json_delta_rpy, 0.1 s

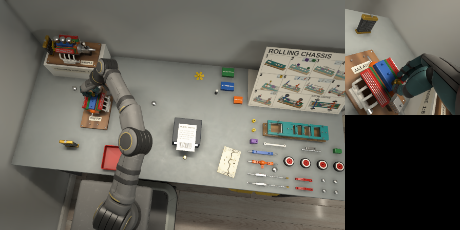R 532 203 114, 1 2 -100, -26 96 2, 18, tips 12 24 104, 18 55 105, 3 55 105. Base. Camera 136 -186 1153, 31 3 -95, 11 -99 0

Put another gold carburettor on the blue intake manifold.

{"arm": {"position": {"x": 0.0, "y": 0.2, "z": 1.2}, "grip": 0.27, "thumb": {"thumb_x": -0.1, "thumb_y": -1.3, "thumb_z": -0.1}}}
